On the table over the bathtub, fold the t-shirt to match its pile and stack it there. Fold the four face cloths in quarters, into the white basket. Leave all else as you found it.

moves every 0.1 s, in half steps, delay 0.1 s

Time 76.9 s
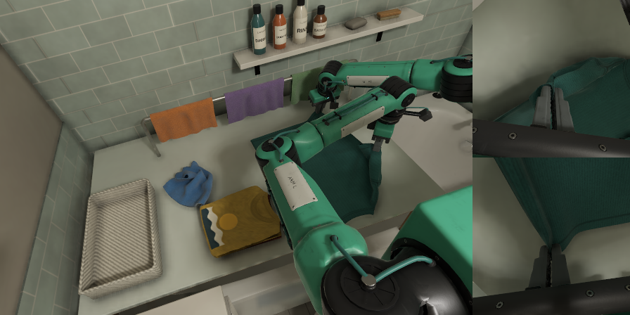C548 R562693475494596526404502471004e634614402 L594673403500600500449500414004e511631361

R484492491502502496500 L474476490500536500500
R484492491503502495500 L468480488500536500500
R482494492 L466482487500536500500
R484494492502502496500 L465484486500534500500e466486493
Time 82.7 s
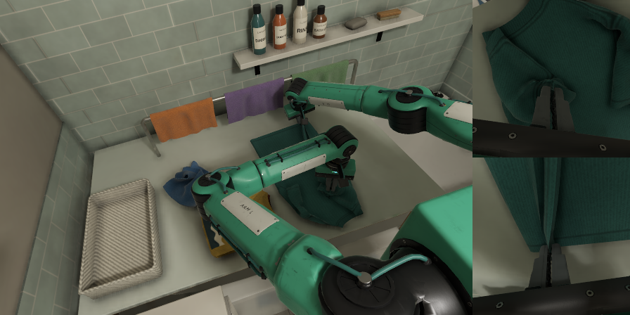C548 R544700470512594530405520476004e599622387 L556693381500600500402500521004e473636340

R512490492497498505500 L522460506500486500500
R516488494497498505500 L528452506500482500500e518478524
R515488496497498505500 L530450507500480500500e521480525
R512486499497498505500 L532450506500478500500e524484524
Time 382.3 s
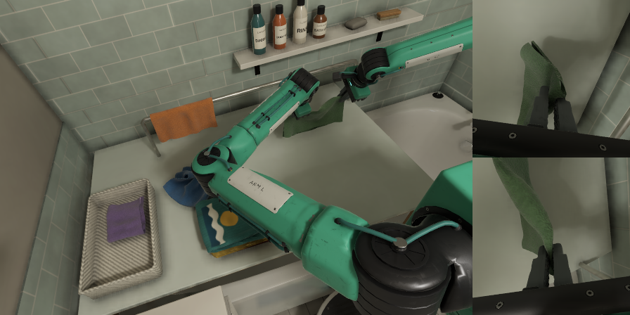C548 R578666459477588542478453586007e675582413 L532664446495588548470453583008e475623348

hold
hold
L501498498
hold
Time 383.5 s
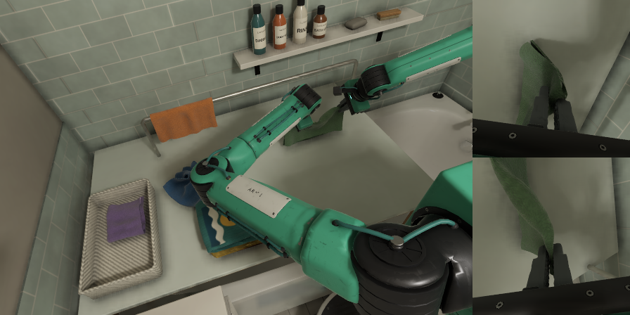C548 R578677453476585548480448583007e674588414 L533675440493585552469448580008e473630343

R508536464505500503500 L509538462508500502500
R510534463507502503500 L509534462507498503500
R510532463507502503500e501526503 L511532461507498503500
R509532460508500502500e495528502 L511530461505500503500
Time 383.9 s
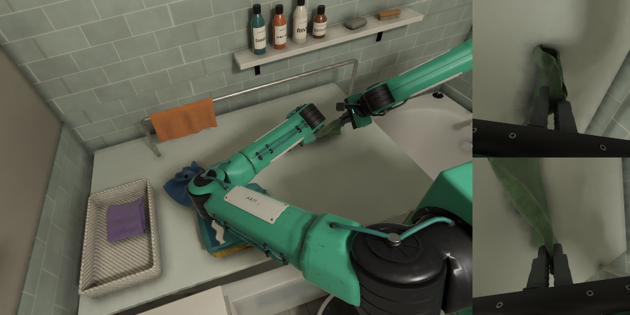C548 R580685445475582552482443580007e675594415 L535683433491582557469443577008e471635338

R510530458508500502500e497530501 L512528459505500503500e493518481
R513534458507500503500e502534501 L513532458508500502500e496520480
R513530462507500503500e499532502 L511528461508498502500
R513536462506500501500e497538501 L512536459505498503500e501516489
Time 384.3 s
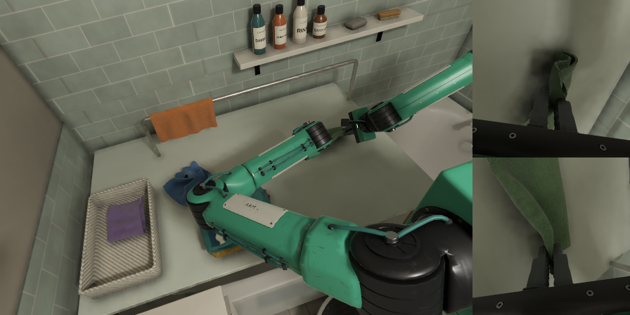C548 R582692437474578556483439577007e675600415 L537690424490578561470439573008e469640333

R510534463 L512532464504500502500e501524483
R513532462504502502500 L514530460504500502500e503530479
R514528460 L514528460
R511518467502500501500 L511518467502500501500
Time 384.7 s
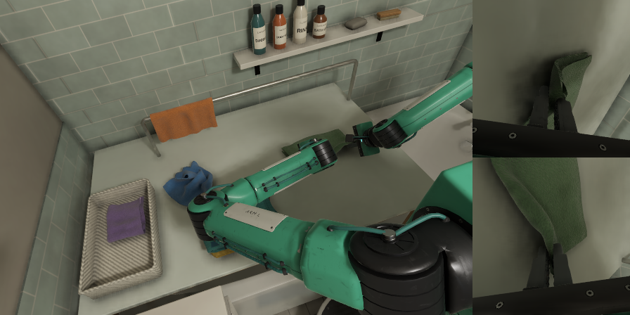C548 R585700429474576559484436575007e676608415 L540697416488576563470436571008e469645329

R508510477 L506510477
L503504488
R502502496
hold
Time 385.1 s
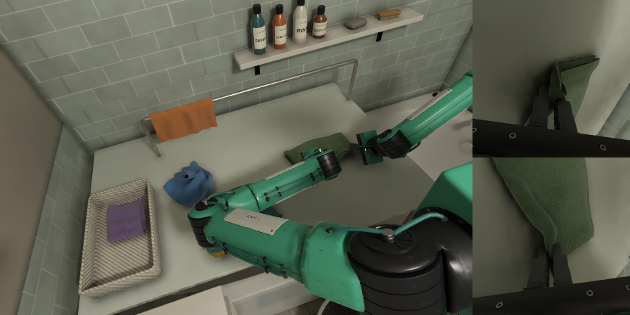C548 R586702425473576559484436575007e676610415 L541700412488576564470436571008e469646328

hold
R500496500 L502496501
R499494502500500500510 L501496503500500500508
R500492504 L498494504
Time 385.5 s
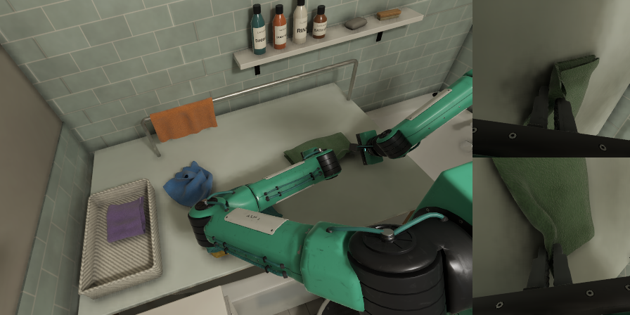C548 R586702425473576559484436575017e676609415 L541699413488576563470436571016e469646328

R500492504500500500511 L498492504500500500511
R499492506 L498492504
R499492506500500500505 L498492504500500500505
R498494504 L498494504
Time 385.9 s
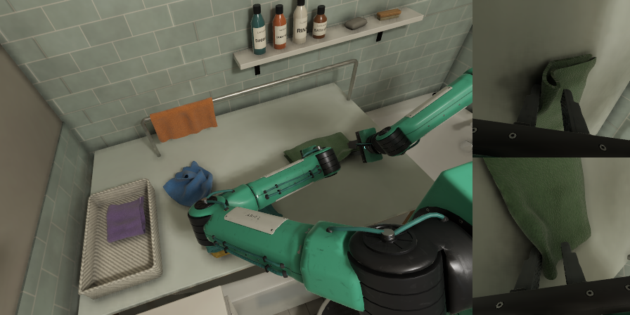C548 R585701427473576559484436575032e676608415 L540698414488576563470436571033e469645329

R499496502 L499494502
R500496500 L500496500
hold
hold
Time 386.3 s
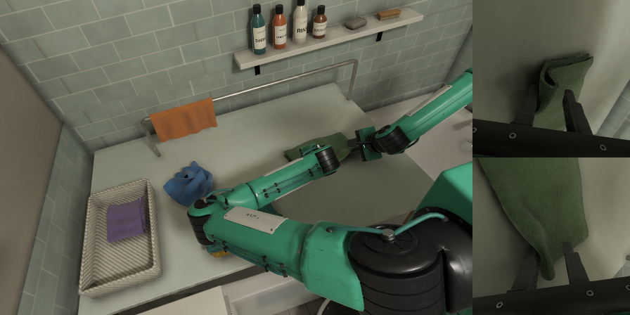C548 R585700427473576559484436575032e676608415 L540698414488576563470436571033e469645329

hold
R504494491 L502494490
R508490482 L504490482
R510482474 L507482475
R512476470498500499504e506482501 L510476469498500499503
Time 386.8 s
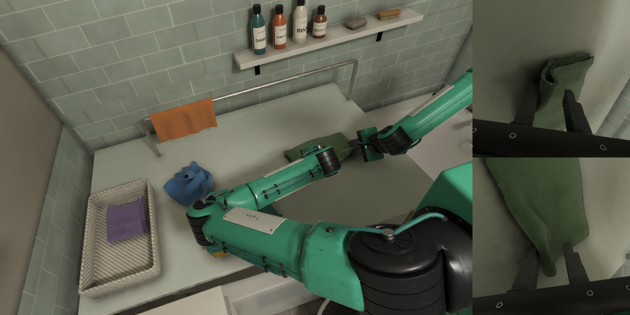C548 R587698423473576559484436575033e677607415 L541695410489577563470437571033e468645328

R513474471489500495500e504464502 L508472468488502497500
R513474473478498490503e508458502 L507472470478502494503
R510470474474496490500e510454498 L505470474474502495500e496486509
R511468476476498491500 L506468477474504495500e496470518
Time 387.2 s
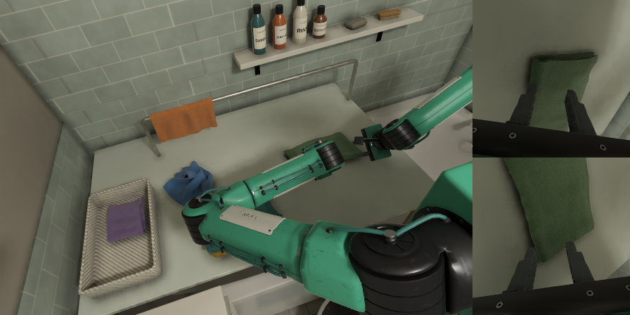C548 R589693418477585548479447583039e679599414 L542690405492584553469447579039e467641328

R508472482481498493500 L505474480480504495500
R504480486486498496500 L502480486486502496500
R503490493493500497500 L502490492
hold
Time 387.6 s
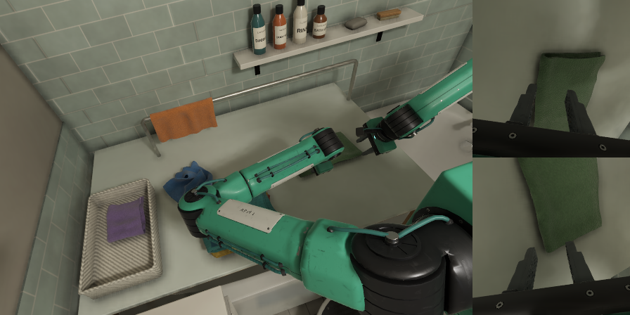C548 R590688416480590538477457587039e680593414 L543686402495590543470457585039e466636330

R501500498
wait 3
R501498498
L501500498
hold
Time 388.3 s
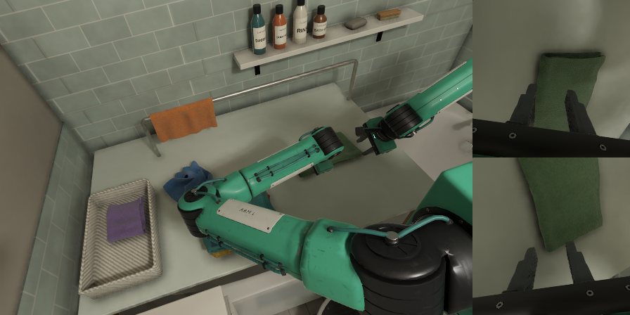C548 R590688416480590538477458588039e680593414 L542686402495590543470457585039e466636330

hold
hold
R510492502498498499500 L503496503498492499504
R519486507496498498500 L505494509494484499509
R530482512495498497500 L507492514492476498500
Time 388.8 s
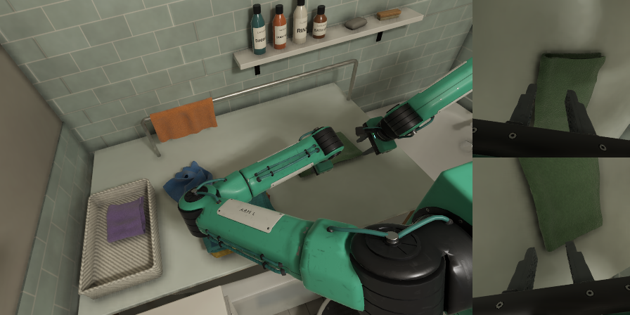C548 R591687416480591538476458588039e683591413 L542686403494590542466458584048e467637332

R535480514495496497500 L509492515490470498505
R539476516495494497500e537472486 L508492517490468498500
R537476515493496497500 L510492518490468498504
R534476513494496495500 L510494518490468498500
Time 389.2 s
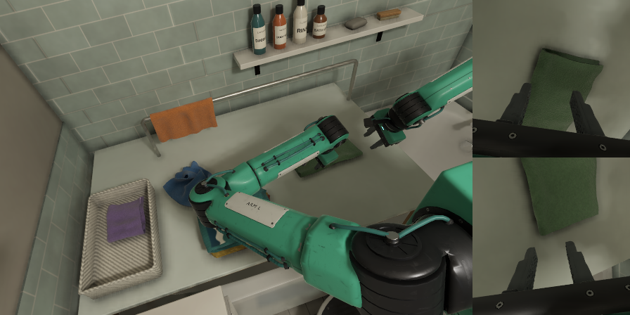C548 R600683420481593532472464589039e691586411 L544685407487594532445466576057e474638340

R532478512494496495500 L510494518491468496505
R530480512494496495500 L510496518491468496500
R529480513493496497500 L510498518490468498505
R527480513493496497500 L510498518490466498500
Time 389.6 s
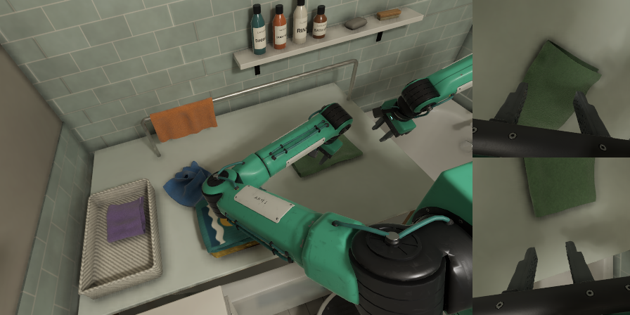C548 R605679423483595527468468589039e698582408 L546684411483596522429473565067e481640346

R524482511495496496500 L510498516490466498504
R521484507495496496500 L510498516491468496500e530500525
R517484506494494495500e516500494 L510498516494468495500
R516482508494494495500 L510500518496468494500
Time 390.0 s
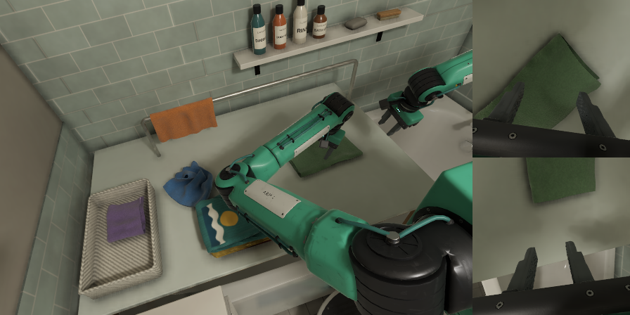C548 R611675425485596523465473590039e703580405 L549684415482598510414479547071e488641351

R518486508494494495500 L512504517499468493504
R516486508495494496500 L510504516499468493500
R515486505495492496500 L511506514500468491500
R515486505496492494500 L512510517502466492500
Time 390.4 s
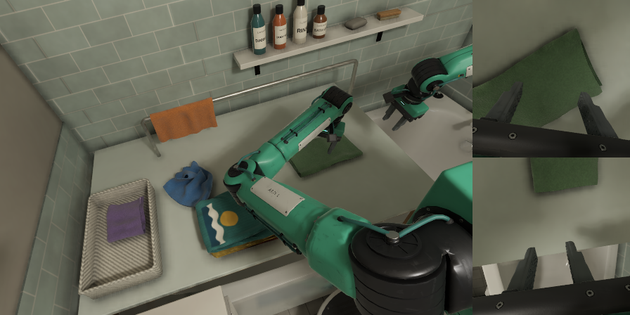C548 R615672428487598517458479589039e706579404 L552685419486599504403486522075e492644353

R513486506496494494500 L514512517502466492504
R511486505495494496500 L513514515502468492500
R511488505494492495500 L513518515499468493500
R511488505494492493500 L515518516499466493500
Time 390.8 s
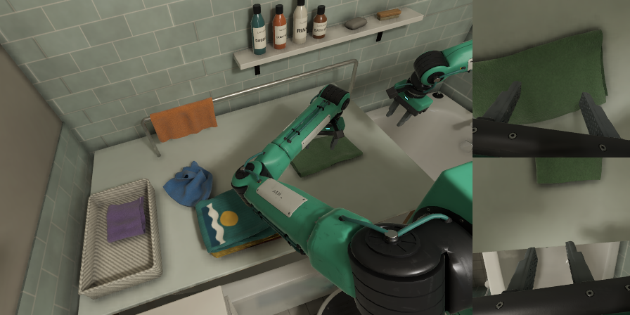C548 R617670429490599513454484587039e707578403 L554688423491600502400491500079e497648354

R509490504496494494500 L517518516502466492504
R507490503495494496500 L517520516502468492500
R505490503495494496500 L513520515500470491500
R504492502495494496500 L512516512501474494500
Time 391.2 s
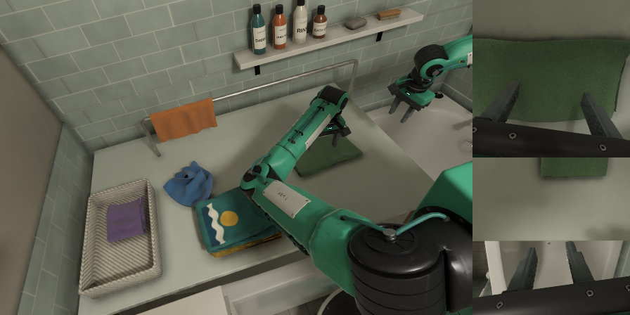C548 R620668431493599509449489585039e707578403 L558693427497600499403497475083e503651355

R500496500497496497500 L508512506502482496500
L504506502501492498500
hold
hold
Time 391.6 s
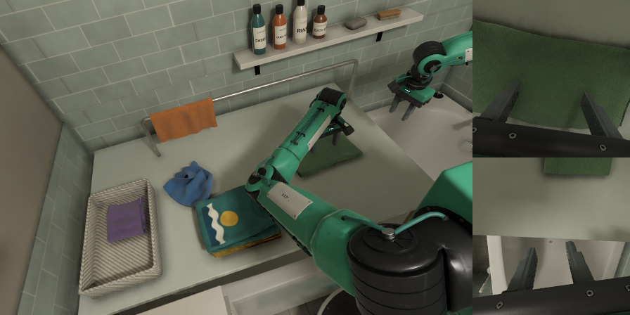C548 R620668431495600507447491584039e706578403 L560696429499600499407499464083e504653355

hold
hold
L497496497
R497496497
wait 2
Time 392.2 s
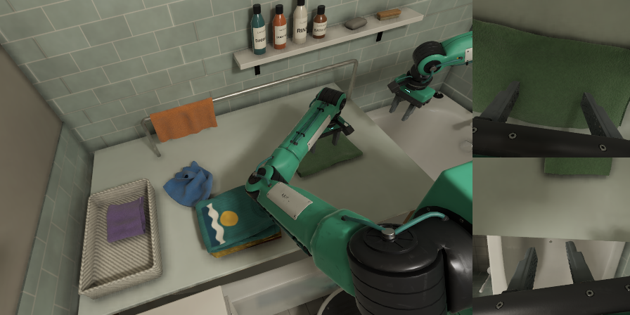C548 R620668431495600507447491584039e706577403 L559695428499600499406499465083e504653354

hold
L499504497
L499512497
L500522496501500498500
L500526496
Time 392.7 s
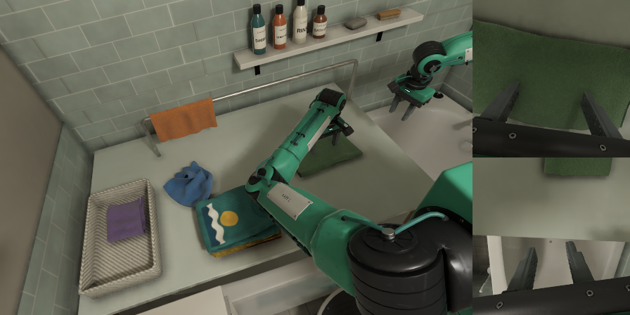C548 R620668431495600507447491584039e706577403 L559697428500600499406499465083e504654354

L500522496
L502512496502500501500
L501504498
L499500497
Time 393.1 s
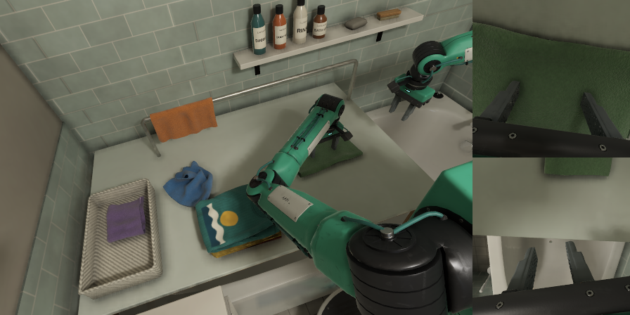C548 R620668431495600507447491584039e706577403 L560701428500600500406500465083e505655353

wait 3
L499500497
L499502497
L499504497
L499504497500500500493
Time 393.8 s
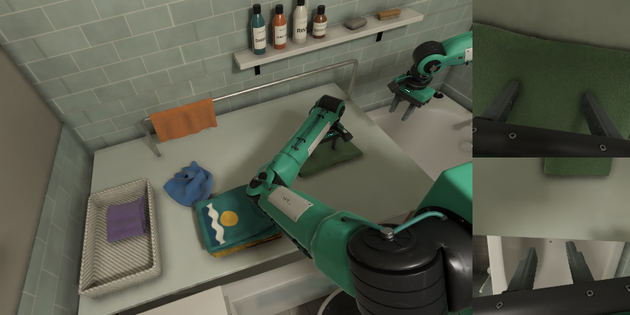C548 R620668431495600507447491584039e706577403 L560702428500600500406500465083e505656353

L499504497
hold
hold
L499504497501500498492
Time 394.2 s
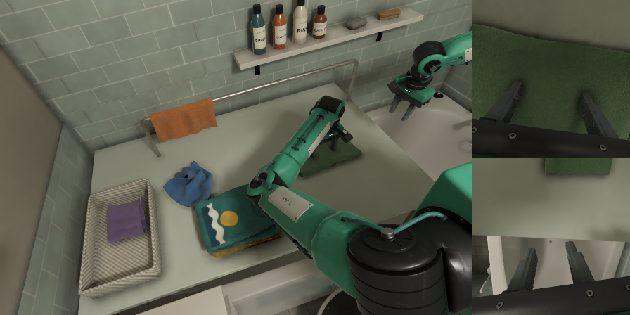C548 R620668431495600507447491584039e706577403 L560702428500600500406500465076e505656353

hold
L499504497500500500500
hold
L499502497500500500497
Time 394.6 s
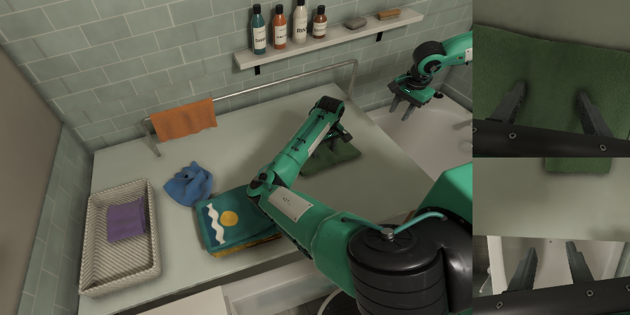C548 R620668431495600507447491584039e706578403 L560703428500600501406500465068e505656353

L499504497500500500496
L499504497500500500494
hold
L500504496500500500492
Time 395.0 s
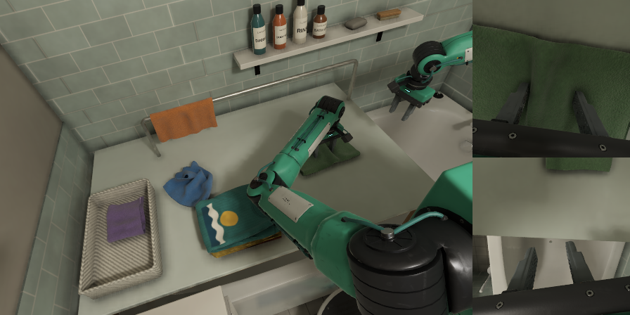C548 R620668431495600507447491584039e706578403 L560703428500600501406500465052e505656353

hold
L497504497498500499497
hold
L499504497500500500494
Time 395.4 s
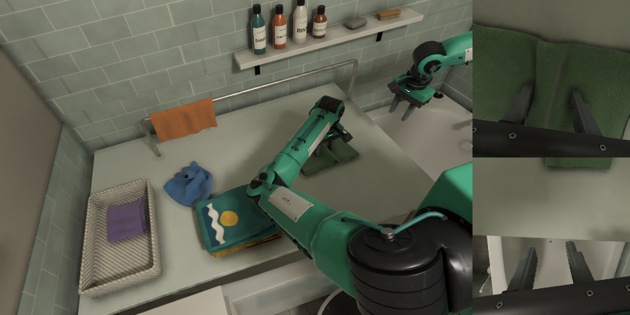C548 R620668431495600507447491584039e706578403 L560703428500600500406500465049e505656353

hold
L500504496500500500492
hold
L499504497500500500497
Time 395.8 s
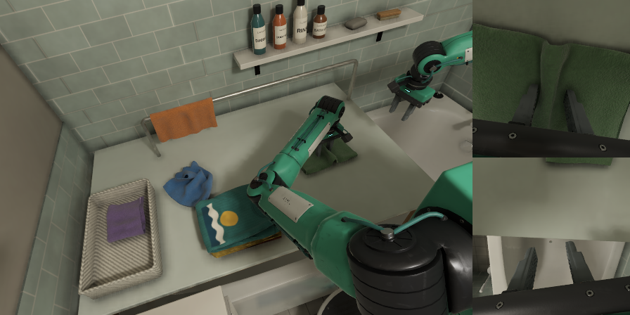C548 R620668431495600507447491584039e706578403 L560703428500600500406500465035e505656353

hold
L498504495500500500494
hold
L499504497498500499497
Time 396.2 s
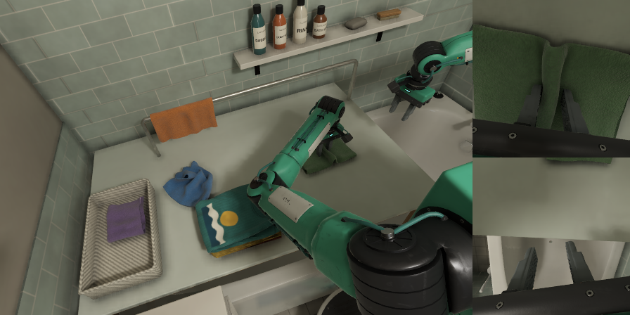C548 R620668431495600507447491584039e706578403 L560703428500600501406500465025e505656353

hold
hold
hold
L499504497500500500495
L499504497500498500490
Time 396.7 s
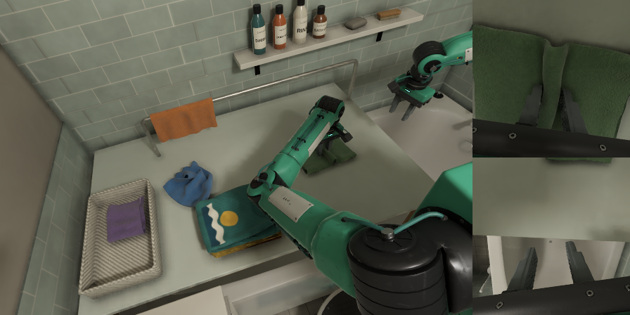C548 R620668431495600507447491584039e706578403 L560703428500600500406500465021e505656353

hold
L497502497500500500497
hold
hold
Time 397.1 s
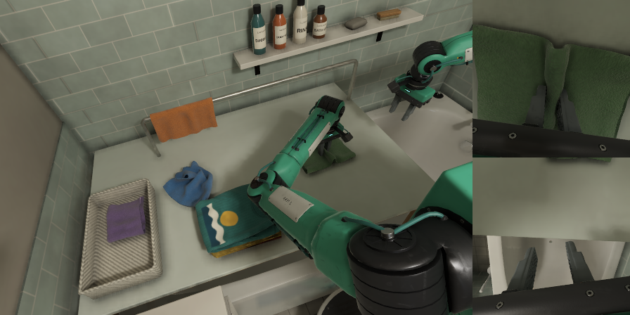C548 R620668431495600507447491584039e706578403 L560702428500600500406500465015e505656353

L498502495500500500493
hold
L497504497
L497504497500500500495
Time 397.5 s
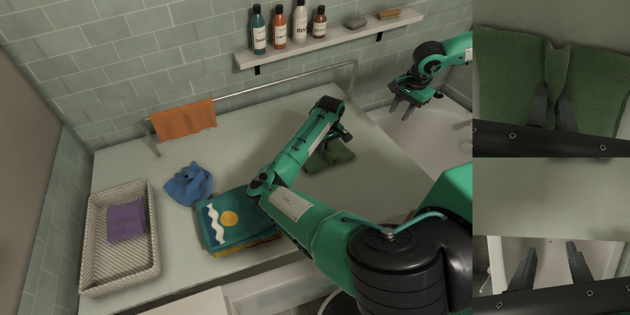C548 R620668431495600507447491584039e706577403 L560702428500600500406500465011e505656353

L497502497500500500495
hold
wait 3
L497488497499498502500
L497472497
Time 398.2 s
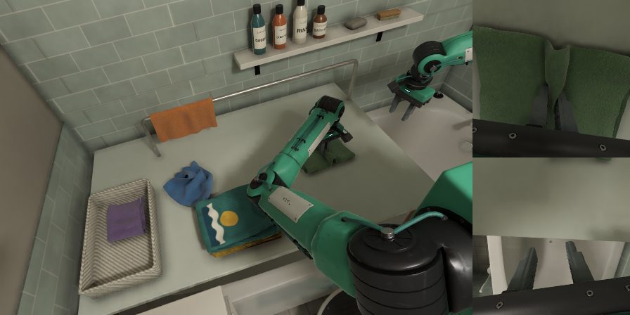C548 R620668431495600507447491584039e706578403 L560702428500600500407500465010e505656353

L497454497500498500500
L496440494500494500500
L495434491500488500500
L490438489500482500500e490478508
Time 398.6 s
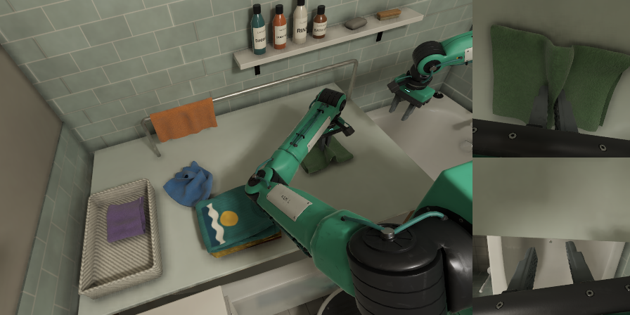C548 R620668431495600507447491584039e706577403 L559692428500600500408500461010e503653354

L483440485500478500500e474464508
L478442481498476499500e459450508
L473444477498474499500e452444504
L470448473500472500500e450444499
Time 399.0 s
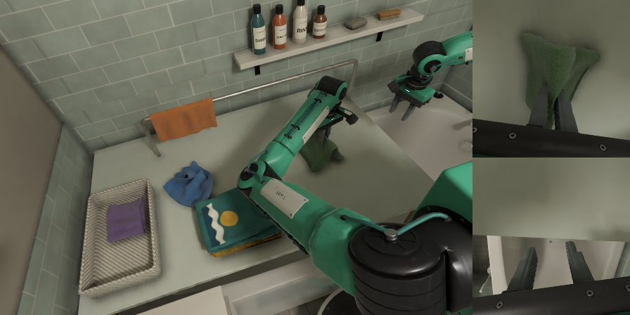C548 R620668431495600507447491584039e706577403 L555678424500600500417500445010e495643355

L469456471500468500500e452450494
L469462471500466500500e457458489
L469466468500464500500e458462485
L468468465498464499500e458462481
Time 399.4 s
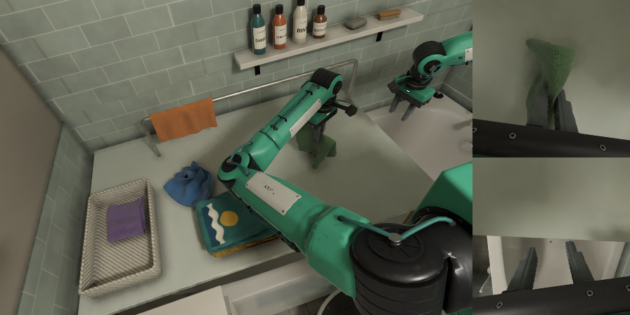C548 R620668431495600507447491584039e706578403 L549670419499600500430500428010e484633353

L467472463498464499500e457462478
L466476460500464500500e457466474
L465480457500462500500e461482469
L465482457500464500500e467494467
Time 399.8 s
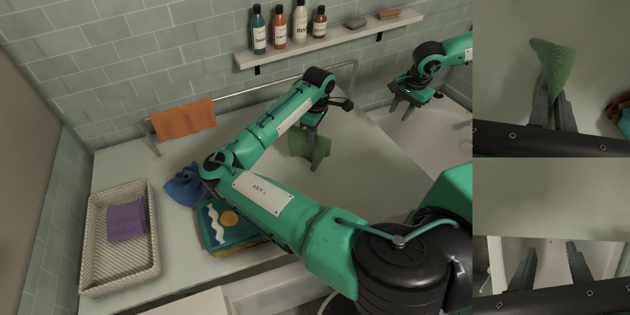C548 R620668431495600507447491584039e706577403 L542665411500600500452500412010e475626346

L470490464500472500500
L479494475500480500500
L491496487
R501500498 L498498495499496502500
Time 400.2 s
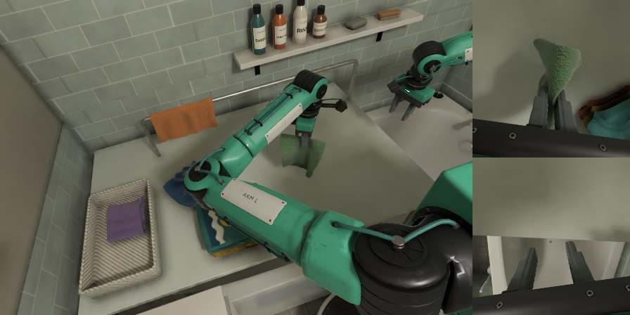C548 R619667431495600507447491584039e706577403 L536663405500600500469500405009e470627341

hold
hold
hold
hold
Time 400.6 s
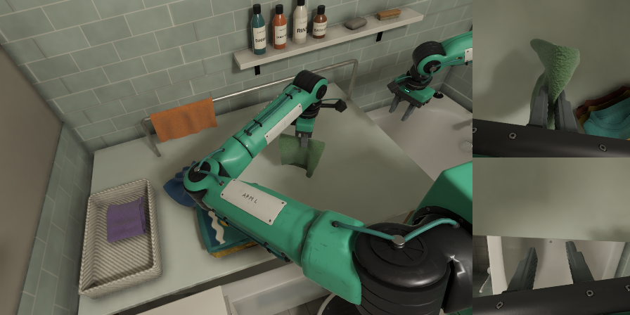C548 R620668431495600507447491584039e706578403 L536663405499600500470499405009e470627342

hold
hold
hold
hold
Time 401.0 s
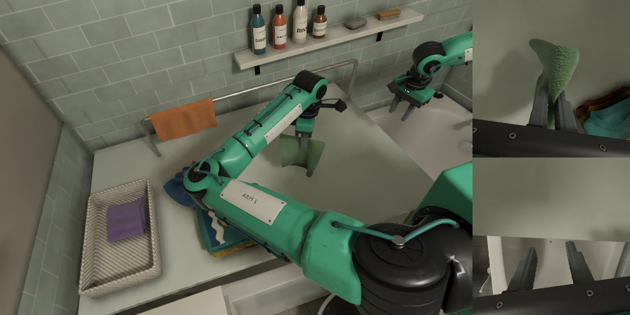C548 R620668431495600507447491584039e706577403 L536663405499600500470500405009e470627342

hold
hold
hold
hold
